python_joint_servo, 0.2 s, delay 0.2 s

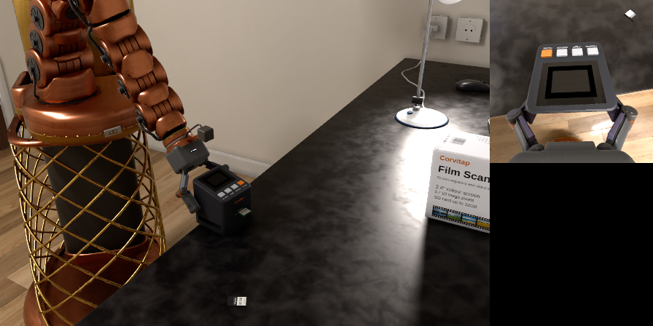R joints -34 13 11 32 2 -10 154, 550 320 41, 52 39 -76, 60 -80 0, 96. Torso joints 545. Camera 1463 210 601, -87 17 -46, 21 98 -4
arm.servo_j([-0.589, 0.235, 0.190, 0.562, 0.044, -0.175, 2.682])
arm.gripper.move(0.096)
torso.move(0.545)

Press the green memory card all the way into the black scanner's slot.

arm.gripper.move(0.074)
